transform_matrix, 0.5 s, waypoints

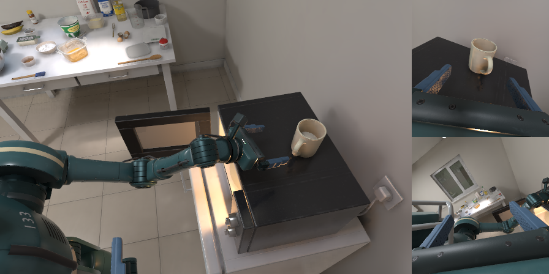R 290 -83 1500, -3 100 -7, 96 0 -29, 110. L 676 201 1216, 91 20 -36, 22 -98 1, 110. Camera 443 -178 1780, 9 61 -78, 98 -19 -4
right matrix: 0.293 0.956 -0.025 0.290 0.073 0.004 0.997 -0.083 0.953 -0.294 -0.069 1.500; gripper: 0.110
left matrix: 0.346 0.216 0.913 0.676 0.082 -0.976 0.200 0.201 0.935 0.006 -0.355 1.216; gripper: 0.110

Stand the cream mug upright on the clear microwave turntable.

right matrix: 0.292 0.956 -0.025 0.290 0.073 0.004 0.997 -0.083 0.953 -0.294 -0.069 1.500
left matrix: 0.342 0.211 0.916 0.700 0.075 -0.978 0.197 0.206 0.937 0.001 -0.350 1.207
